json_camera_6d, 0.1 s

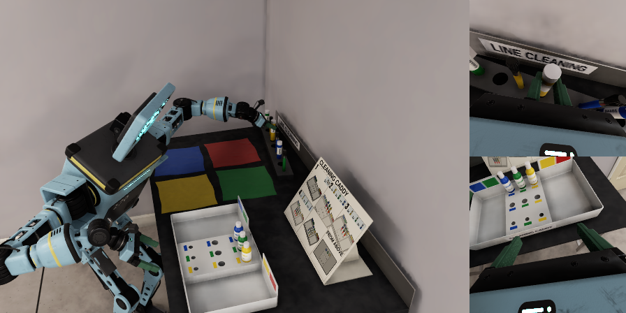R -271 338 1485, 77 46 44, 17 51 -84, 110. L 206 -161 2343, 80 36 48, 27 51 -82, 23. Base. Camera 1216, -2 -85 -53
{"right": {"position": [-0.271, 0.338, 1.485], "rotation": [0.612, -0.725, -0.317, 0.172, 0.513, -0.841], "gripper": 0.110}, "left": {"position": [0.206, -0.161, 2.343], "rotation": [0.537, -0.783, -0.313, 0.265, 0.509, -0.819], "gripper": 0.023}, "base": [0.000, 0.000, 0.000]}

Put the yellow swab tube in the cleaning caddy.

{"right": {"position": [-0.271, 0.337, 1.484], "rotation": [0.611, -0.726, -0.316, 0.172, 0.512, -0.842], "gripper": 0.110}, "left": {"position": [0.202, -0.178, 2.332], "rotation": [0.536, -0.784, -0.312, 0.267, 0.508, -0.819], "gripper": 0.015}, "base": [0.000, 0.000, 0.000]}
